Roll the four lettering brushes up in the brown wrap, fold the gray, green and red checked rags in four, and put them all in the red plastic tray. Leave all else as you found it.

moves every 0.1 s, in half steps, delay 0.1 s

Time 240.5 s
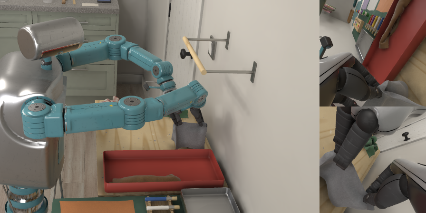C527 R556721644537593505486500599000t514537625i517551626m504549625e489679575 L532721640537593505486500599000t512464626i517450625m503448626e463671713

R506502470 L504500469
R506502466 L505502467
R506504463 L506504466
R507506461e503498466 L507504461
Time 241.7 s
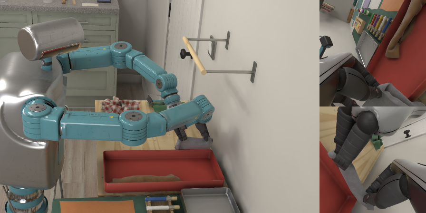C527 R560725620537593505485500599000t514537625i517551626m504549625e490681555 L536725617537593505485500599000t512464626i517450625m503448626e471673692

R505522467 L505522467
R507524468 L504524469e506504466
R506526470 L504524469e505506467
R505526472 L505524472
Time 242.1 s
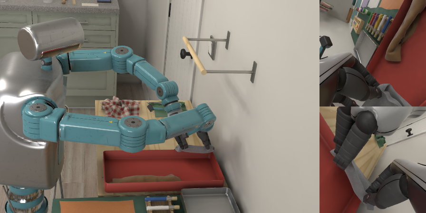C527 R561730613537593506485500599000t514537625i517551626m504549625e490684550 L537730610537593505485500599000t512464626i517450625m503448626e472675685

R505528472 L505528472
R505530472 L503528473
R503530473 L503530473
R505530475 L502530475e502532472
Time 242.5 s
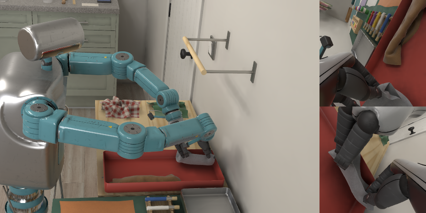C527 R562736607537593506485500599000t514537625i517551626m504549625e489688547 L538737604537593505485500599000t512464626i517450625m503448626e473680679

R504530476 L502528475e501538474
R503528478 L503526478e498538474
R503524481 L503524481e498534474
R503520481 L502522482e497528476
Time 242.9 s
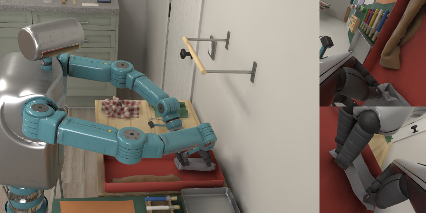C527 R563742602537593506485500599000t514537625i517551626m504549625e489691545 L539742599537593505485500599000t512464626i517450625m503448626e472688673

R502522482 L502520482e497522476
R503518485 L501518484e497514479
R503516488 L502516487e496510481
R502514489 L502512489e498508482
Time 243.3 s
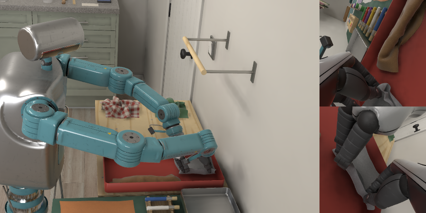C527 R563746599537593506485500599000t514537625i517551626m504549625e488693544 L540747596537593505485500599000t512464626i517450625m503448626e472692668

R502512489 L502510489e497508483
R502510489 L499510490e499506487
R502508494 L500508493e499504490
Le499504494
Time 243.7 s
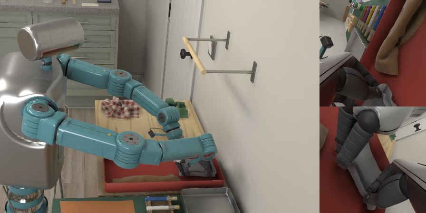C527 R563748597537593506485500599000t514537625i517551626m504549625e488694544 L540748594537593505485500599000t512464626i517450625m503448626e471693665

hold
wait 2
L500500500
hold
hold
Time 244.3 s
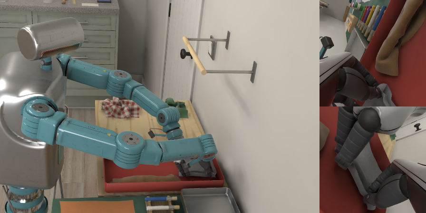C527 R563748597537593505485500599000t514537625i517551626m504549625e488694544 L540748594537593505485500599000t512464626i517450625m503448626e471693665

hold
L500500500
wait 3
Rt503522492
R501500498t502515494i503490496m500500498 L500504500t505482493i503509496m501503497
Rt501503498i504503499m500508500 L501506498t504495497i504497499m501495498
Rt501495500i502510500m500513501 Lt503504498i502488500m501490499
Rt500493500i502512500m500513502 Lt503506499i502487500m500490500
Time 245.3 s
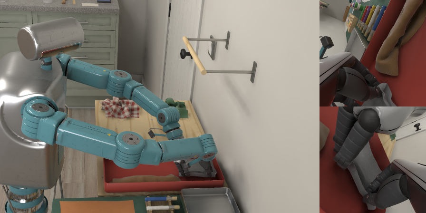C527 R564748597537593505485500599001t515538624i520553626m504553624e488694544 L540748594537593505485500599002t513463625i520447625m504445625e471693665

Rt500492500i501511499m500507501 Lt502508500i501489500m500492500
Rt500496500i501504500 Lt501504500i501496500m500497500
Rt500499500 Lt500501500i500501500
Rt500501500 Lm500501500
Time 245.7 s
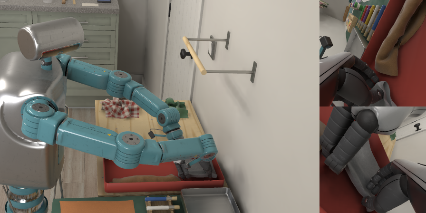C527 R564748597537593505485500599018t515530624i521564625m504563625e488694544 L540749594537593505485500599018t516469624i521436625m504437625e471693665

Ri500499500 L500498500
R499498497i500499500
L501498498
R499498497 L499498497
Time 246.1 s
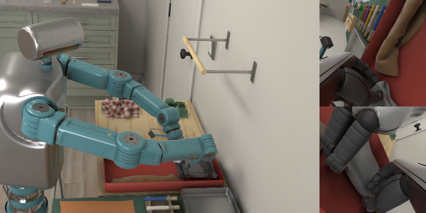C527 R563748597537593505485500599017t515531624i521563625m504563625e488694544 L540748594537593505485500599016t515469624i521438625m504437625e471693665

R501498498 L499498497t500497500i500502500
Lt500493498i500505498m500502499
Lt501489497i500508498m500504499
Lt501492497i500506498
